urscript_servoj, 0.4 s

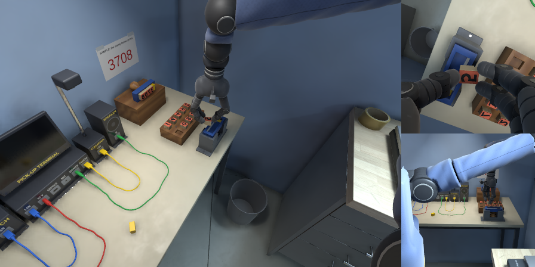R joints 11 113 -19 119 -73 16 101, 476 -677 157, 0 0 -100, 97 24 0, 22, tips 0 -22 176, 15 22 178, -15 22 178. Torso joints 613. Base. Camera 344 -139 665, 19 -65 -74, -94 -34 6
servoj([0.1949, 1.9655, -0.3339, 2.0760, -1.2711, 0.2727, 1.7701])
rq_move(219)
set_thumb([0.000, -0.022, 0.176])
set_index([0.015, 0.022, 0.178])
set_middle([-0.015, 0.022, 0.178])
set_torso([0.613])
set_base([0.000, 0.000, 0.0000])

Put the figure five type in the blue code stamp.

servoj([0.2311, 1.9878, -0.4070, 2.0950, -1.2345, 0.2704, 2.1378])
rq_move(243)
set_thumb([0.000, -0.013, 0.173])
set_index([0.015, 0.015, 0.176])
set_middle([-0.015, 0.015, 0.176])
set_base([0.000, 0.000, -0.0001])
